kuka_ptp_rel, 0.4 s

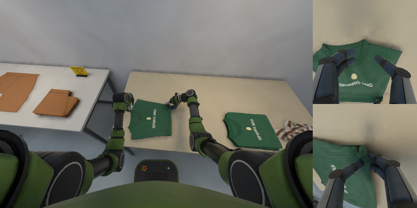R joints 4 20 68 60 -88 88, 596 -114 831, 3 34 -94, -8 -94 -34, 0, tips 0 -8 142, 12 9 145, -12 9 145. L joints 0 6 102 8 -69 168, 565 206 887, 0 0 -100, 98 -21 0, 44, tips 0 31 146, 12 -30 147, -12 -30 147. Torso joints 669. Base. Head 0 57. Camera 103 0 1661, 54 0 -84, 0 -100 0

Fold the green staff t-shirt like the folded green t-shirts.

R: PTP_REL {A1 -0.67, A2 -0.63, A3 1.00, A4 -0.09, A5 -1.80, A6 -0.68}
L: PTP_REL {A1 -0.06, A2 -0.08, A3 0.16, A4 -0.06, A5 -0.04, A6 0.06}
L: GRIP(44.8)
SET_base({forward 15.1, left 22.0, turn_left -2.81})
